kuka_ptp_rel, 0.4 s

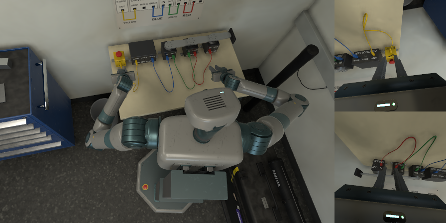R joints 52 52 -80 127 13 -65 71, 619 -195 147, 74 19 -64, -25 97 0, 28. L joints 2 33 -7 133 9 -89 37, 560 375 141, 69 18 -70, -25 97 0, 28. Torso joints 852. Base. Camera -160 185 1395, 35 -7 -93, 2 -100 8

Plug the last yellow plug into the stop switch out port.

END
